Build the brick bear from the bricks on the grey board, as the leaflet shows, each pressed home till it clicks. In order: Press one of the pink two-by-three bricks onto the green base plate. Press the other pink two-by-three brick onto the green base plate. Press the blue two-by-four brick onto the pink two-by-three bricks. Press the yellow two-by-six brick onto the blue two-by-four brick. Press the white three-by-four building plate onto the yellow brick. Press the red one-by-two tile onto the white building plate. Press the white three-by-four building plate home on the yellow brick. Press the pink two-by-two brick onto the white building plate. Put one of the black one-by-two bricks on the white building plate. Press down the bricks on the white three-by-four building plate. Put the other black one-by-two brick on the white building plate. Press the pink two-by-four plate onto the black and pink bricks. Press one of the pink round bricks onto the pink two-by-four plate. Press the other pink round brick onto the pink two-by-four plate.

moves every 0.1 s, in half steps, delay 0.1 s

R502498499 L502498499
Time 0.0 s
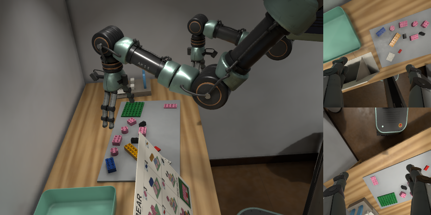C533 R527658549500600500459500409126t500425646i512574647m488574647e598614516 L455634453500600500541500591126t500575645i512426647m488426647e524600422

R502496499 L502496499
R502490499e496492501 L502490499e498490501
R502488499e498488501 L502488499e498488501
L504490499
hold
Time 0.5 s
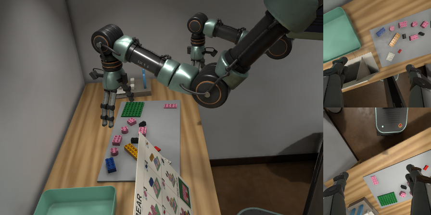C533 R527657549500600500459500409126t500425646i512574647m488574647e598612516 L455633453500600500541500591126t500575645i512426647m488426647e524599422

R502498499 L502498499
hold
hold
R515494518504500500500 L504506481500498500500t500495500i500505500m500505500
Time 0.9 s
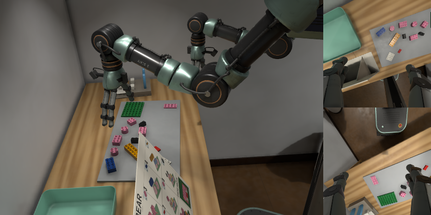C533 R527657549500600500459500409126t500425646i512574647m488574647e598612516 L455633453500600500541500591126t500575645i512426647m488426647e524599422

R534490538511502500500 L505514462500494500500t500488500i500512500m500512500
R560480550517502504500 L507518433501488502500t500488500i500512500m500512500
R575464546521500509500 L506516410501484502500t500490500i500511500m500511500
R587440521522498517500 L507516388500482500500t500493500i500511500m500511500
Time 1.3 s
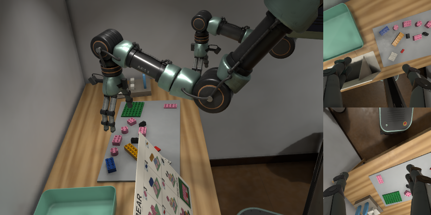C533 R535654557498600508458507409126t500425646i512574647m488574647e610614520 L455636443500600500535500594108t500564646i512438647m488438647e526602410

R589422487519494523500 L507514382500482500500t500495500i500511500m500511500
R590420462513494523500 L507516371500480500500t500495500i500511500m500511500
R588430445505494519500 L506516365500478500500t500494500i500511500m500511500
R596476438497496503500 L507516360500476500500t500492500i500504500m500504500
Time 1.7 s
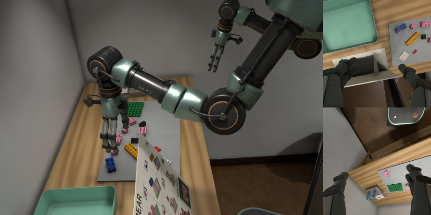C533 R553639554482596519460511409126t500425646i512574647m488574647e634613515 L457640418500600500522500598089t500557646i512451647m488451647e529600385

R608532440490496485500 L507514360500476500500t500492500i500504500m500504500
R617566443485498471500 L507514360500476500500t500491500i500504500m500504500
R624568442483500468500 L505514361500476500500t500502500i500501500m500501500
R625556440483500468500 L507514365500478500500t500492499i500509499m500509499
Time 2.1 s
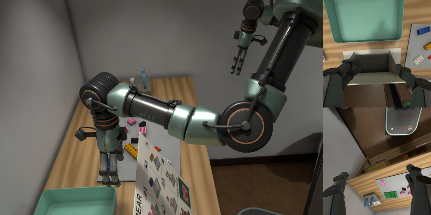C533 R576646541493599512463509407126t500425646i512574647m488574647e654606505 L458644388500600500505500600074t500547646i512456647m488456647e533587359

R629546438483500468500 L508516364500478500500t500498500i500502500m500502500
R630536438482500468500 L508516364501478502500t500496500
R634526436482500468500 L506518363499476503500t500499500
R622516445485500472500 L506520369498478501500
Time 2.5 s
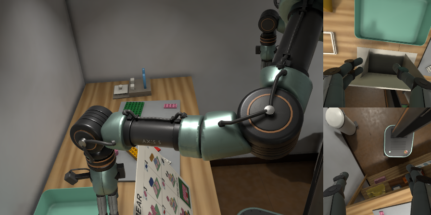C533 R603655528516599500465506407126t500425646i512574647m488574647e670594499 L459648359500600500488500599068t500545646i512459647m488459647e536572345

R602508453489500476500 L507522384500480500500i500499500m500499500
R576504465491500482500 L506524408500484500500
R553500476492500486500 L503526435498490501500
R532500488495500491500 L502520465498494501500
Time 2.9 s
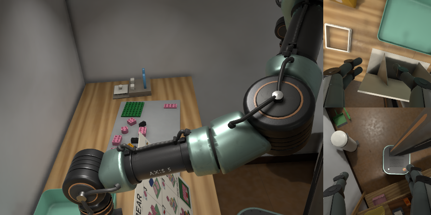C533 R623656518531595493466504406126t500425646i512574647m488574647e678584494 L460653336500600501475499597068t500544646i512459647m488459647e535571344

hold
L501498502
hold
hold
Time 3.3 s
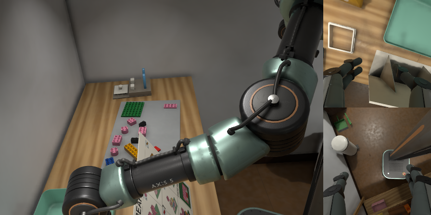C533 R626656517533594491466503406126t500425646i512574647m488574647e679583495 L460655333500600500473500596068t500544646i512458647m488458647e535572345

hold
hold
L501496504
hold
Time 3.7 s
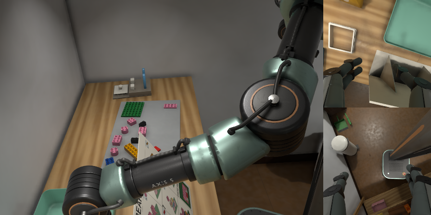C533 R626656517533594491466503406126t500425646i512574647m488574647e678583494 L460655333500600500473500596068t500544646i512458647m488458647e535572345

hold
hold
B501499499
B504495496
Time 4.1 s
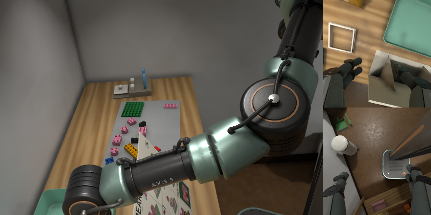C533 R626656517533594491466503406126t500425646i512574647m488574647e678583495 L460655333500600500473500596068t500544646i512458647m488458647e535571345

B510488491
B518480485
L500494511 B524473480
B530466475
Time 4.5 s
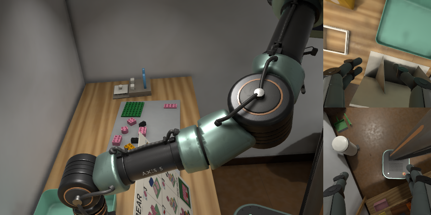C533 R626656525533594490462504408126t500425646i512574647m488574647e677583502 L453655348499600501477499597068t500544646i512458647m488458647e528571357

B535460470
B538456466
B540452463
R503498501 B543449461
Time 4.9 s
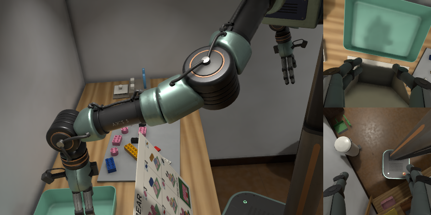C533 R626656547532594487453503412126t500425646i512574647m488574647e675583518 L437655388500600500486500599068t500544646i512458647m488458647e513571388

B546446459
B546446459
B545446460
B543449461
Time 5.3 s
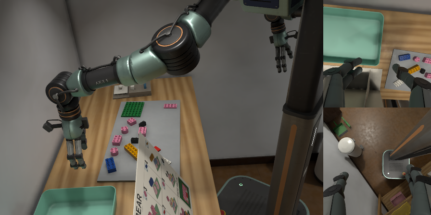C533 R629656574530594483443503418126t500425646i512574647m488574647e675583539 L422655438500600500498500600068t500544646i512458647m488458647e498571430

B541452463
B538456466
B535460470
B530466474
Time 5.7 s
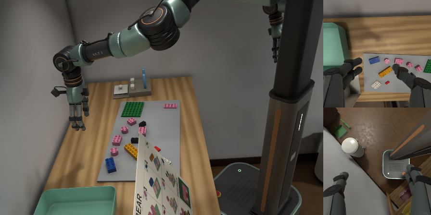C533 R635656596528594480435503424126t500425646i512574647m488574647e676583556 L415655481500600500509500600068t500544646i512458647m488458647e489571465

B524472478
B518479484
B512486489
hold
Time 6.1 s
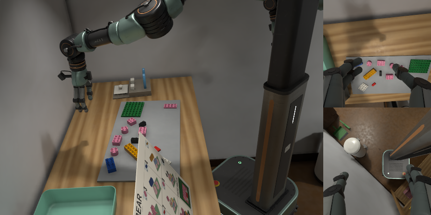C533 R638656607527594478431503428126t500425646i512574647m488574647e678583564 L413654504500600500514500599068t500544646i512458647m488458647e487571484

B504504499
B509511501
B511513500
B507508500
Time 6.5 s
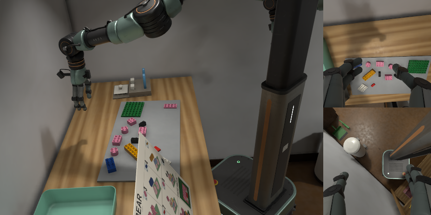C533 R635656605527594479431503428126t500425646i512574647m488574647e673583564 L410654503499600500514500599068t500544646i512458647m488458647e482571484

hold
hold
hold
hold
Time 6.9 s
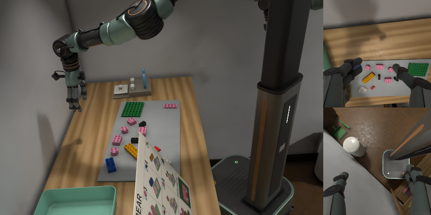C533 R633656607527594478431503428126t500425646i512574647m488574647e673583565 L408654504500600500514500599068t500544646i512458647m488458647e481571484

hold
hold
hold
hold
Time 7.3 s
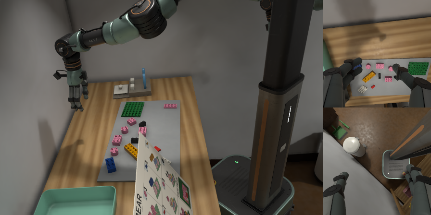C533 R633656606527594479431503428126t500425646i512574647m488574647e673583564 L408655503500600500514500599068t500544646i512458647m488458647e481571484

hold
hold
E507500
E529500
